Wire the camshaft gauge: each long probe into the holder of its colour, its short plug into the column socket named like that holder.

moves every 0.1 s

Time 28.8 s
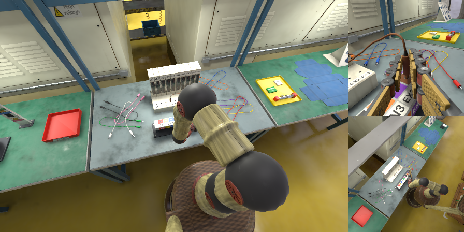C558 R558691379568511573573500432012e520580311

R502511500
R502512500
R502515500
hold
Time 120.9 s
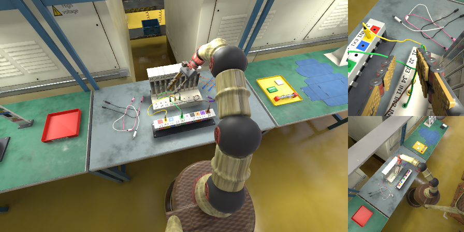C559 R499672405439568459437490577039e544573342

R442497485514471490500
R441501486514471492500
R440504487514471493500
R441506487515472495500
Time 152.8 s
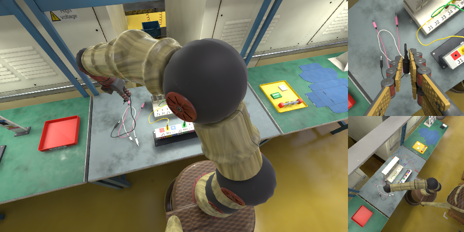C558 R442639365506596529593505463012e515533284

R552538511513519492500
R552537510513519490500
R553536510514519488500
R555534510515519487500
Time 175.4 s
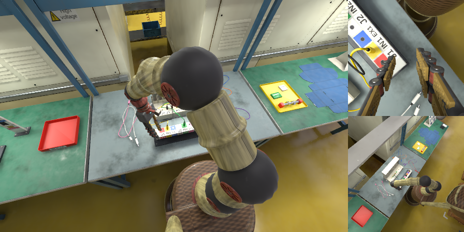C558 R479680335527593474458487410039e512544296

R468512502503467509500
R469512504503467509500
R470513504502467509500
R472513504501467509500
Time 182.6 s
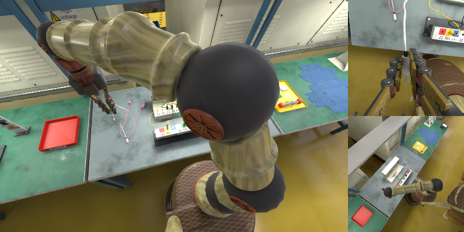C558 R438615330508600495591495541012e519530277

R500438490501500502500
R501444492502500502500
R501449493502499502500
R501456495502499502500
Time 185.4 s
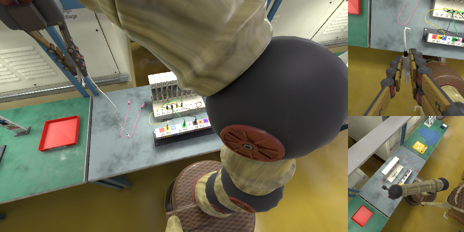C558 R438563327497600508592500540012e526525271

hold
hold
hold
hold
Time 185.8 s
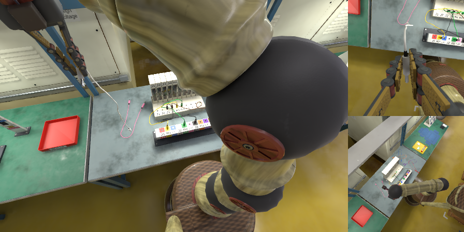C558 R438563327497600508592500540012e526525271

hold
hold
hold
hold
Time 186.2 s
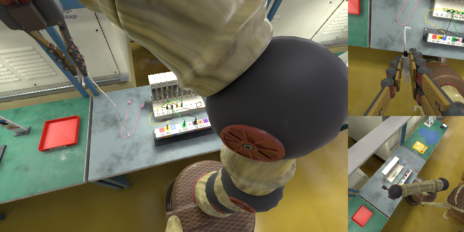C558 R438563327497600508592500540012e526525271

hold
hold
hold
hold
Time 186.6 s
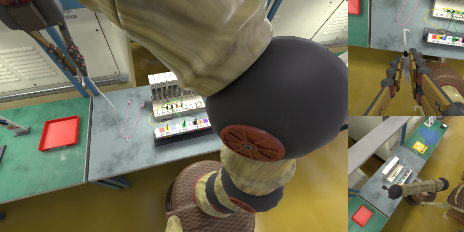C558 R438563327497600508592500540012e526525271

hold
hold
hold
hold
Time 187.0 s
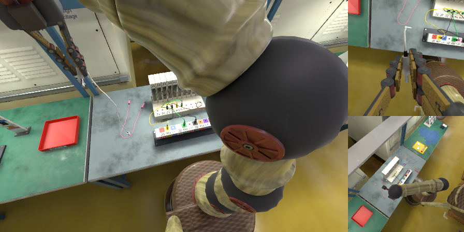C558 R438563327497600508592500540012e526525271

hold
hold
hold
hold
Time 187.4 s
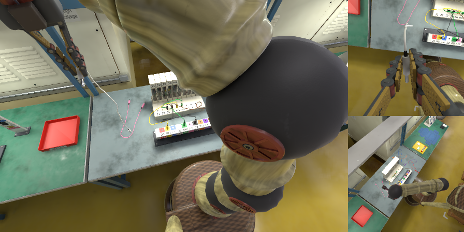C558 R438563327497600508592500540012e526525271

hold
hold
hold
hold
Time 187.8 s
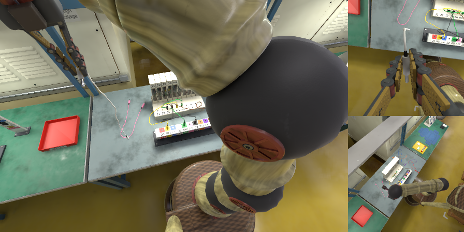C558 R438563327497600508592500540012e526525271

hold
hold
hold
hold
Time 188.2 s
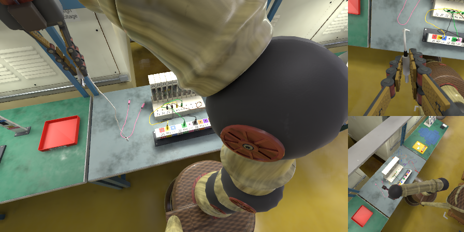C558 R438563327497600508592500540012e526525271

hold
hold
hold
hold
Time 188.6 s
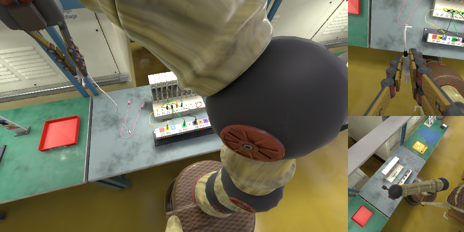C558 R438563327497600508592500540012e526525271

hold
hold
hold
hold
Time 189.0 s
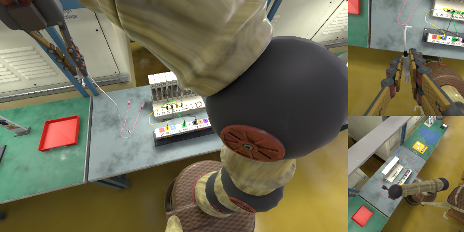C558 R438563327497600508592500540012e526525271

hold
hold
hold
hold
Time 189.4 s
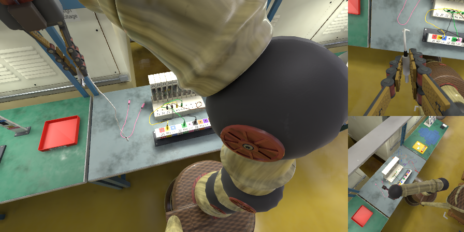C558 R438563327497600508592500540012e526525271

hold
hold
hold
hold
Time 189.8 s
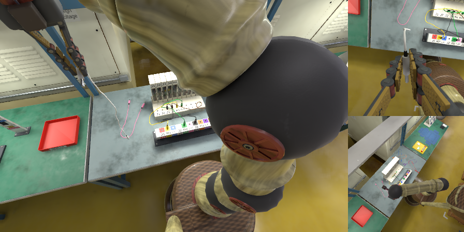C558 R438563327497600508592500540012e526525271

hold
hold
hold
hold
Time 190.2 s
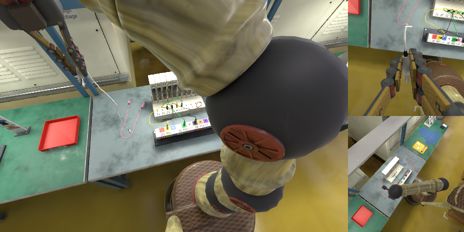C558 R438563327497600508592500540012e526525271

hold
hold
hold
hold
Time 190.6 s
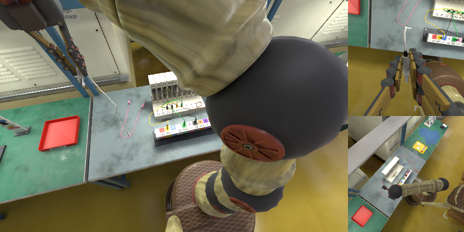C558 R438563327497600508592500540012e526525271

hold
hold
hold
hold
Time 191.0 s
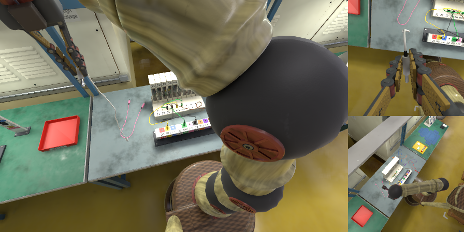C558 R438563327497600508592500540012e526525271

hold
hold
hold
hold
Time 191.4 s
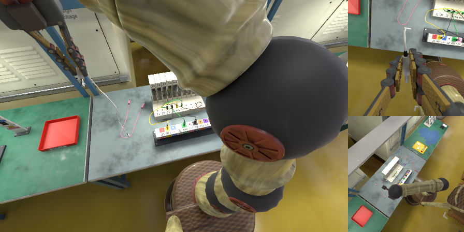C558 R438563327497600508592500540012e526525271

hold
hold
hold
hold
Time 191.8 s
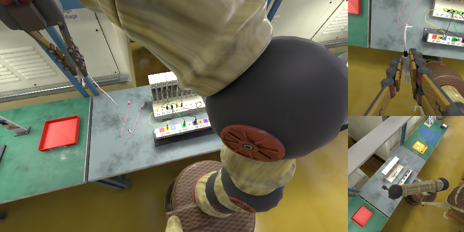C558 R438563327497600508592500540012e526525271

hold
hold
hold
hold
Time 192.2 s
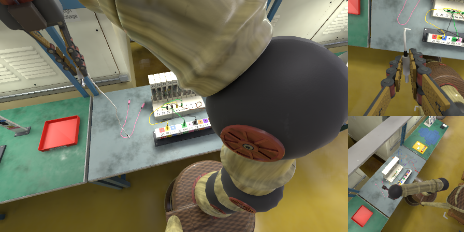C558 R438563327497600508592500540012e526525271

hold
hold
hold
hold
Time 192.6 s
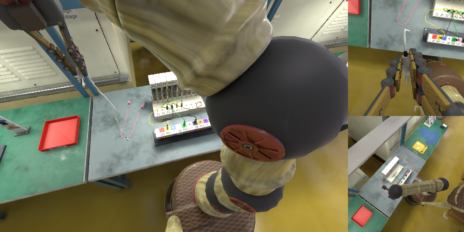C558 R438563327497600508592500540012e526525271

hold
hold
hold
hold
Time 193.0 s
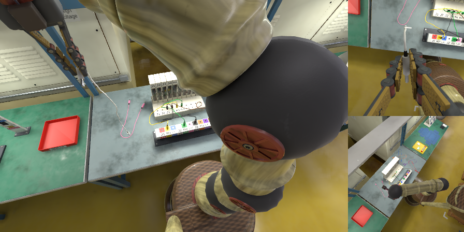C558 R438563327497600508592500540012e526525271

hold
hold
hold
hold
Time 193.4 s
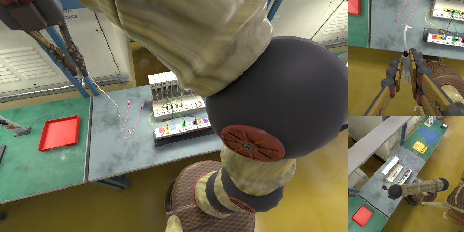C558 R438563327497600508592500540012e526525271

hold
hold
hold
hold
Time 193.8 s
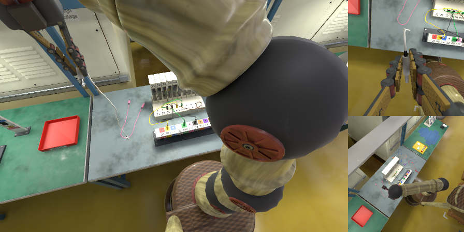C558 R438563327497600508592500540012e526525271

hold
hold
hold
hold
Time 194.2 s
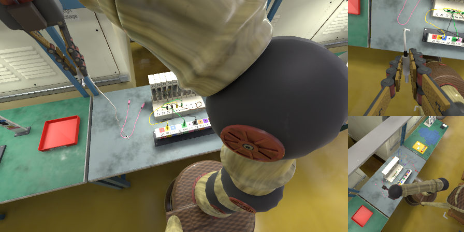C558 R438563327497600508592500540012e526525271

hold
hold
hold
hold
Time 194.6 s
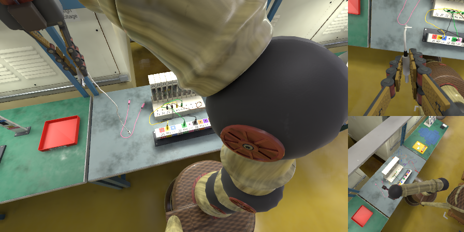C558 R438563327497600508592500540012e526525271

hold
hold
hold
hold
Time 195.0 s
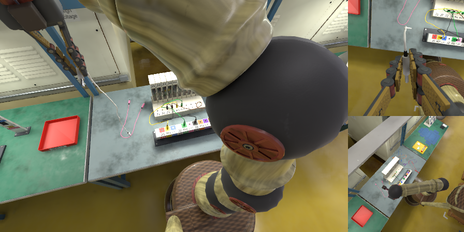C558 R438563327497600508592500540012e526525271

hold
hold
hold
hold
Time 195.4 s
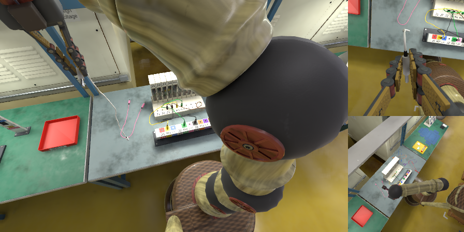C558 R438563327497600508592500540012e526525271

hold
hold
hold
hold
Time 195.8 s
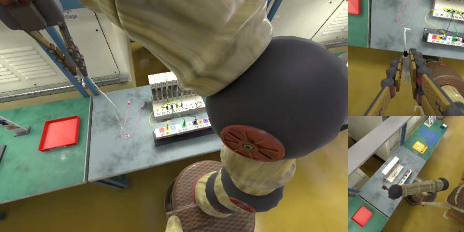C558 R438563327497600508592500540012e526525271

hold
hold
hold
hold
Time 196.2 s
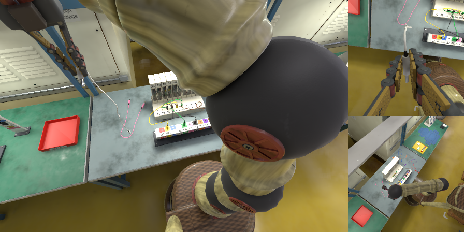C558 R438563327497600508592500540012e526525271

hold
hold
hold
hold
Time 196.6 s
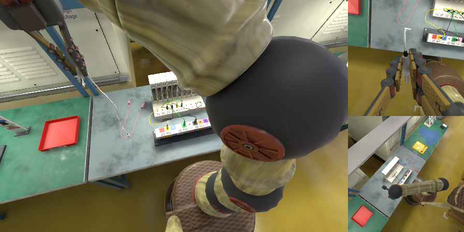C558 R438563327497600508592500540012e526525271

hold
hold
hold
hold
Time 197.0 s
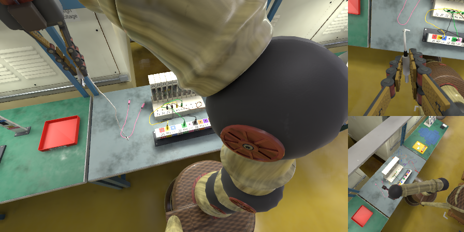C558 R438563327497600508592500540012e526525271

hold
hold
hold
hold
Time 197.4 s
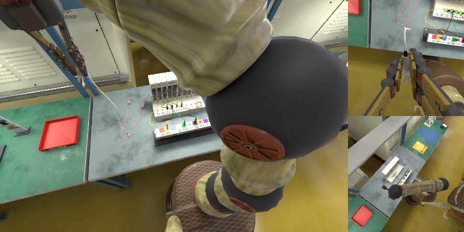C558 R438563327497600508592500540012e526525271

hold
hold
hold
hold
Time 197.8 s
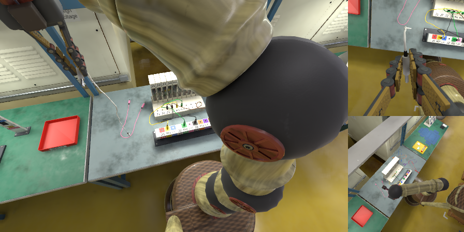C558 R438563327497600508592500540012e526525271

hold
hold
hold
hold
